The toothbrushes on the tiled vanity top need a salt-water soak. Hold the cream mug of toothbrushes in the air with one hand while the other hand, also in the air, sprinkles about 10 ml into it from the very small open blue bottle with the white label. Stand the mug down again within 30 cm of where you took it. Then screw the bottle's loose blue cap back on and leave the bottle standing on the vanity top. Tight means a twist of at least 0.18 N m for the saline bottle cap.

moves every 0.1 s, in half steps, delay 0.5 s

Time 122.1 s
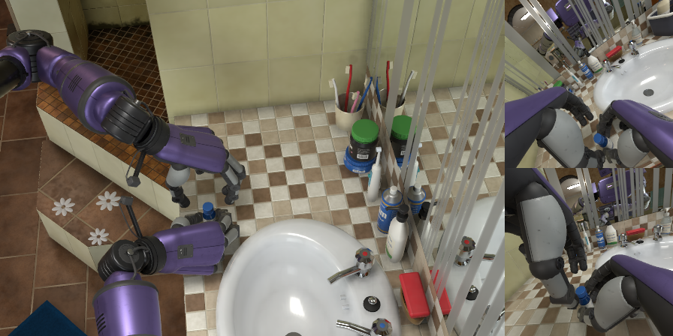C552 R456891516509564577599499490027t526555717i541607719m512608719r482575598l461573589e427851344 L456868518500600500402500481082t527471718i541361720m511364719r483430616l463432604e337819599

L498504501502496499500t500490500i500506500m500505500
L498504501500496500500t500500499m500502500r500500499
L497504499501496502500t500497499i500503499m500505499r500499495l500499496
L497502499500496500500t500501500i500501500m501500500r500499500l500500501
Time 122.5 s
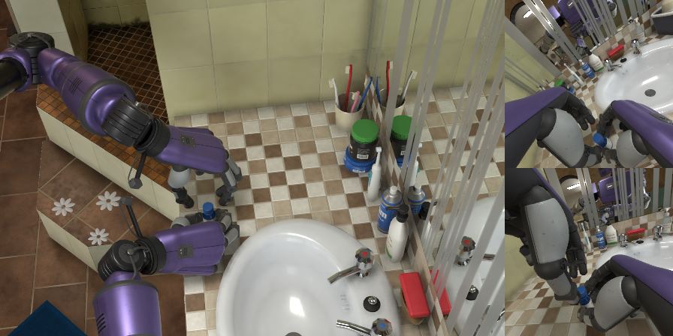C552 R456891516509564577599499490027t526555717i541607719m512608719r482575598l461573589e427851344 L456869517500600499402500478056t527461718i541378720m511380719r483430616l463432604e338820599

L497502499500496500500t500496500i500502500m500501500r500500499l501500500
L498502501500496500500t500495500i500502500m500501500r500499496l501499496
L498502501500496500500t500501500i501500500m499500500r500500501l500500501
L498504501t500498500i500500499m500501500r500500501l500500501
